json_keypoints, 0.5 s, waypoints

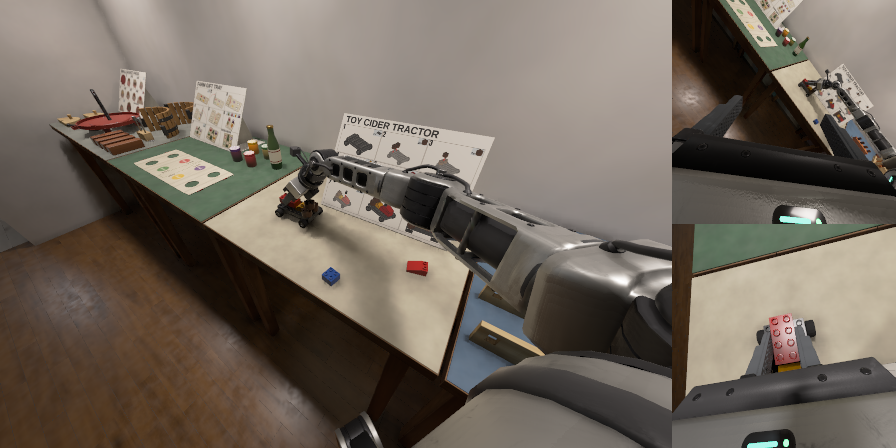R 714 -171 56, 57 34 -75, 52 -86 0, 30. L 329 412 372, 72 -55 -43, -39 -83 40, 110. Base. Head -26 40. Camera 111 -36 454, 69 -34 -64, -44 -90 0
{"right": {"points": [645.7, -212.4, 145.9, 701.2, -149.7, 56.3, 727.3, -192.9, 56.5]}, "left": {"points": [242.8, 477.5, 424.4, 303.7, 358.1, 398.7, 354.1, 465.9, 346.3]}, "base": [0.0, 0.0, 0.000], "head": [-0.459, 0.706]}

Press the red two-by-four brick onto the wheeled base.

{"right": {"points": [644.3, -212.4, 141.4, 701.4, -154.4, 51.0, 722.4, -189.1, 51.1]}, "left": {"points": [247.7, 476.4, 424.3, 308.4, 357.1, 398.1, 358.5, 464.9, 345.5]}, "head": [-0.457, 0.706]}
